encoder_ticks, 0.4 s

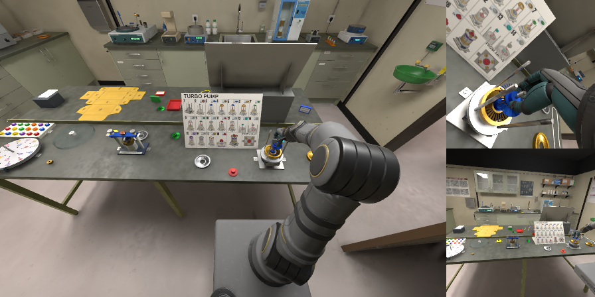R joints 27 13 9 115 35 17 -48, 513 -107 143, 5 0 -100, 100 -2 5, 17, tips 13 23 104, 18 54 105, 4 51 105. Torso joints 570. Base. Head 0 50. Camera 16 159 688, 64 0 -77, 0 -100 0
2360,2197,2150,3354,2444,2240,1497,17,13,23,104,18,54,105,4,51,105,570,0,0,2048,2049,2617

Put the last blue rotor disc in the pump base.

2444,2264,2244,3376,2545,2158,1363,2,14,28,103,17,51,104,3,51,105,570,0,0,2048,2049,2617
